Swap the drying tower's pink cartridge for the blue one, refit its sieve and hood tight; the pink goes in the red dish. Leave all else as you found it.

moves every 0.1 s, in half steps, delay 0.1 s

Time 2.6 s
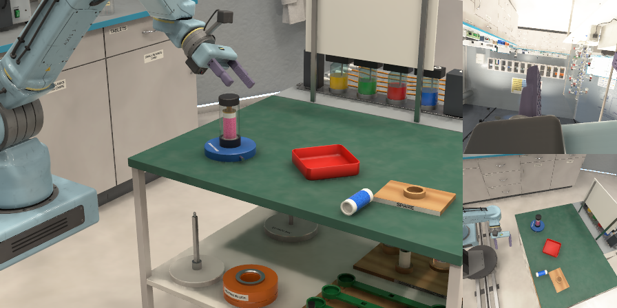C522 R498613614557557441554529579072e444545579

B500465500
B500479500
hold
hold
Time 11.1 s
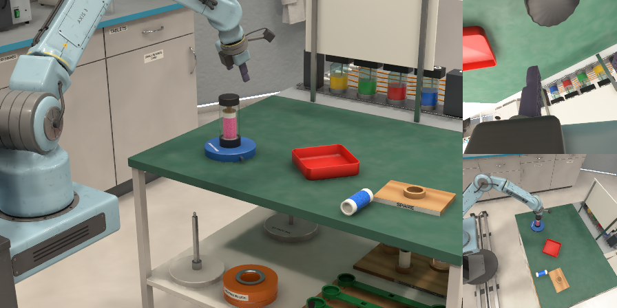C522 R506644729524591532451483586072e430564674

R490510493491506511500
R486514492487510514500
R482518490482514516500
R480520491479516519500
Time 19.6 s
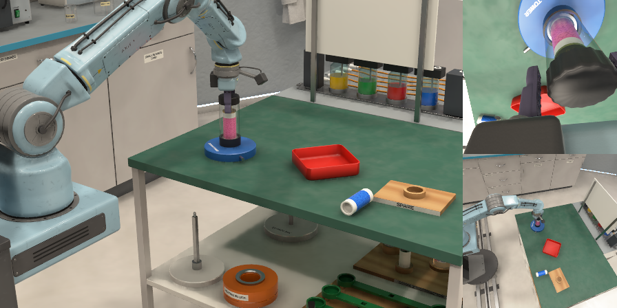C522 R493664724500600500523500597067e464576658

R474502515500604500500
R476500520500606500500
R480498526500608500500
R487500531500612500500
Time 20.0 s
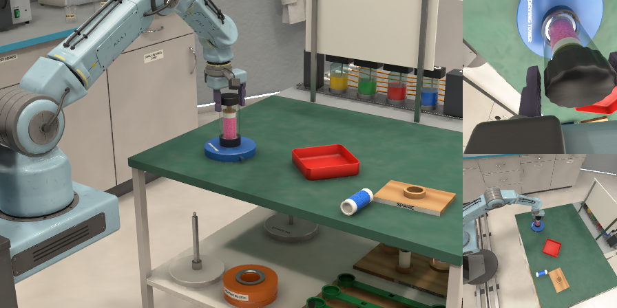C522 R488664728500600500585500552067e457573664

R492502534500616500500
R501500533500616500500
R507500534500616500500
R513502530500616500500
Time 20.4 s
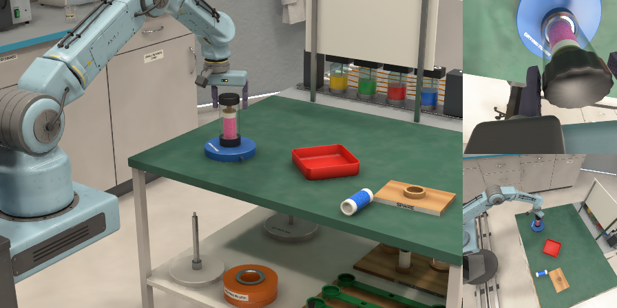C522 R487664735500600500595501468067e450576671

R521502526500616500500
R526502522500618500500
R530500515500616500500
R531500509500616500500
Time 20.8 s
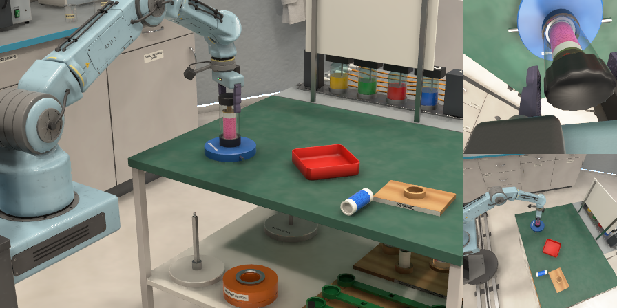C522 R492664740500600500537500407067e446584678

R534502501500618500500
R534502493500618500500
R532500485500616500500
R526500479500616500500
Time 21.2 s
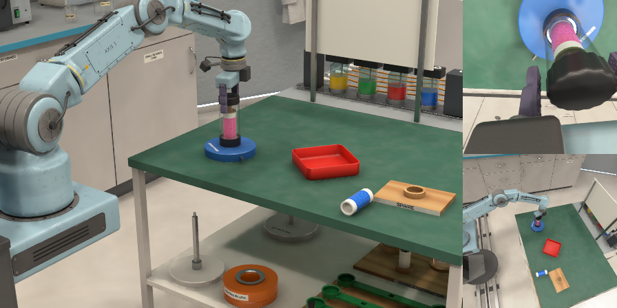C522 R499664740500600500451500413067e447591681

R522502474500616500500
R515502470500616500500
R509500469502616501500
R501500466501618498500
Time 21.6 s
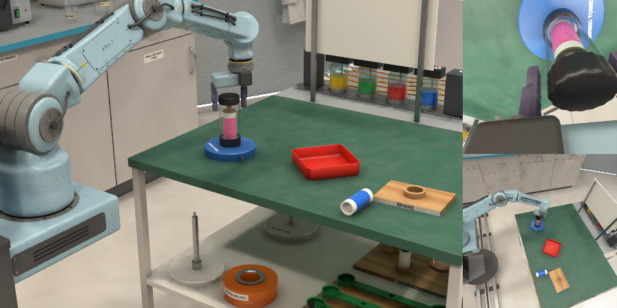C522 R503665734500600500402500482067e446592682

R495500465500616500500
R487500470500614500500
R482500471500618500500
R476500481500606500500
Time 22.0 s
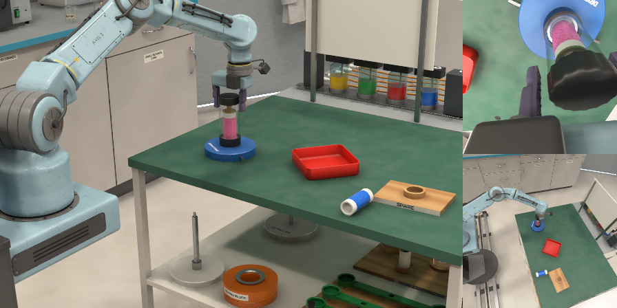C522 R502665727500600500423500564067e439588684

R475500492500592500500
R480500500500564500500
R487502505500534500460e477514514
R494502504500514500460e485512509
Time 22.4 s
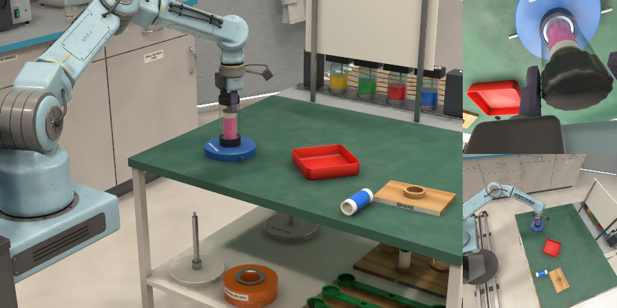C522 R497665725500600500472500596067e430588687

R497500503500504500460
R499500502500500500460
R499500502500498500490
R500500500500498500490
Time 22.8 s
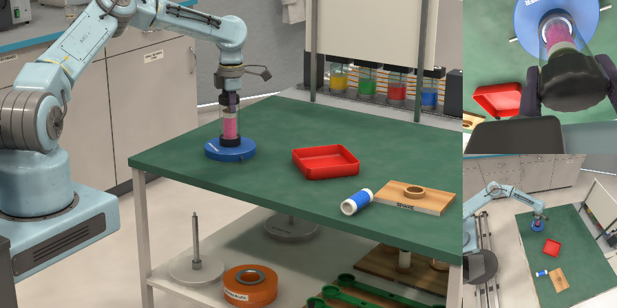C522 R497665726500600500476500597054e429589688

R500500500500500500490
R502500501500490500500
R506500502500474500500
R510498507500448500500
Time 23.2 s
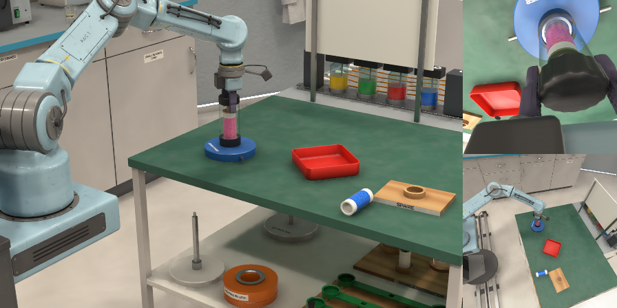C522 R497665726500600500470500595053e429589688

R515498511500422500500
R517498516500402500500
R516498520500392500500
R510498522500392500500
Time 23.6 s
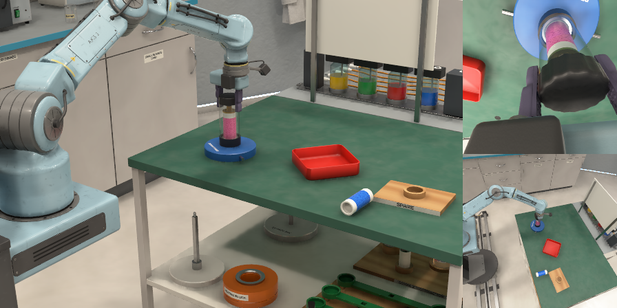C522 R500665728500600500421500561053e435588686

R507498525500390500500
R501498524500390500500
R496498524500388500500
R492498523500388500500
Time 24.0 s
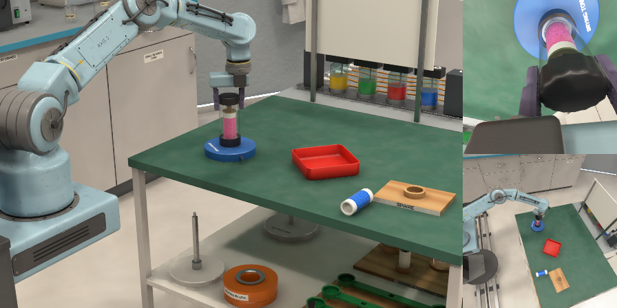C522 R501665734500600500402500482053e442589683

R487498521500392500500
R484498517500388500500
R481498514500388500500
R478498510500390500500
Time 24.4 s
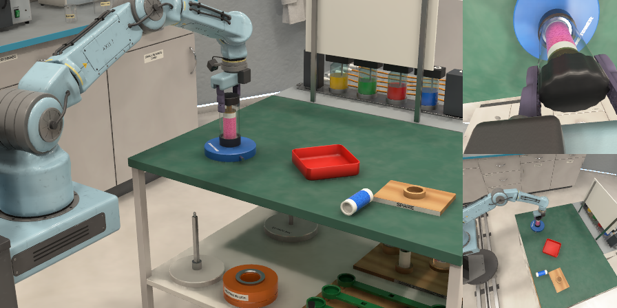C522 R498665738500600500446500416053e445590681

R476498505500392500500
R477498499500390500500
R476498494500388500500
R479498489500388500500
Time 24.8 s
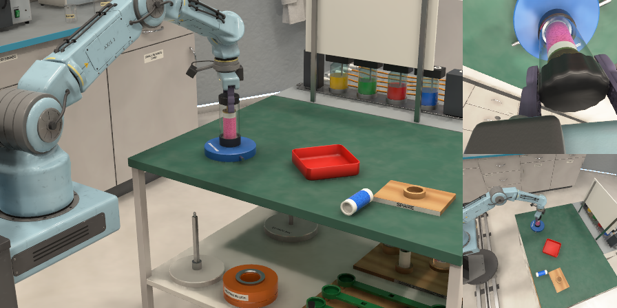C522 R493665739500600500525500403053e446586679

R482498486500390500500
R486500481500388500500
R490500478500390500500
R494500478500390500500
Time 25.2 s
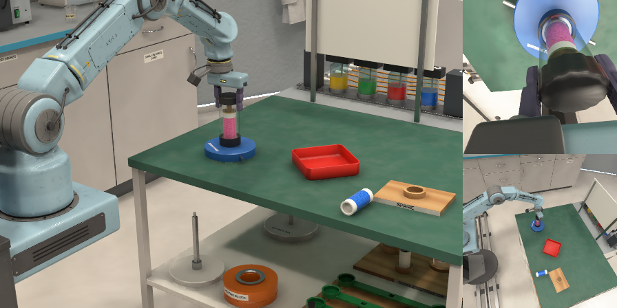C522 R489665736500600500588500453053e448579674

R499500476498388499500
R506500476498388499500
R509500478498390499500
R515500480498392499500
